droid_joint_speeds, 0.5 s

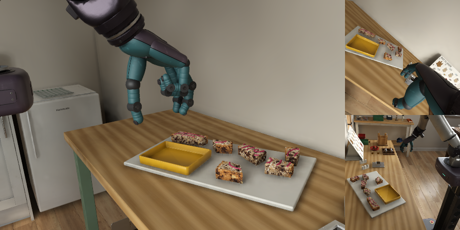R joints 25 44 -58 112 -96 -72 51, 303 -347 264, 0 0 -100, 100 5 0, 67, tips 15 6 124, 23 87 125, 6 88 125, -10 40 67, -21 39 60. Torso joints 876. Camera 72 -752 386, 51 82 -27, 84 -55 -6

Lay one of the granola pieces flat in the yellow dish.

[-0.27, 0.43, 0.47, -0.30, 0.46, 0.33, 0.00, 0.36, 0.000, 0.002, 0.000, 0.000, -0.001, 0.000, 0.000, -0.006, -0.001, 0.000, 0.000, -0.004, -0.001, 0.001, 0.000, 0.000]
